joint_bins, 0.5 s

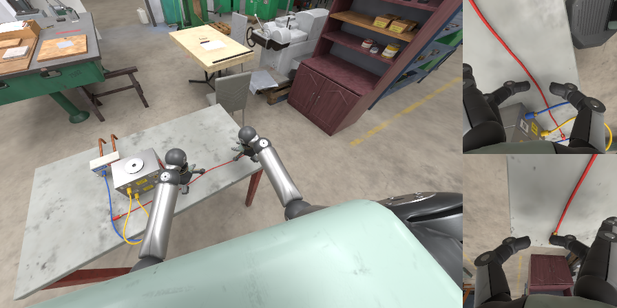R joints 13 7 -6 92 -27 -97 1, 560 -248 68, 15 -18 -97, 86 51 4, 28, tips 0 -24 129, 23 100 132, 0 22 131, -23 103 129. L joints 9 -3 -18 95 -9 -104 13, 492 96 61, 1 3 -100, -97 24 0, 28, tips 0 24 129, 23 -102 129, 0 -22 131, -23 -102 130. Torso joints 921. Base. Camera 125 -21 777, 55 -16 -82, -28 -96 0

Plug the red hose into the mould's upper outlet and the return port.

171 126 127 58 152 139 145 56 128 128 128 128 128 128 128 128 128 128 128 128 144 124 131 102 154 139 164 58 128 128 128 128 128 128 128 128 128 128 128 128 128 128 128 128
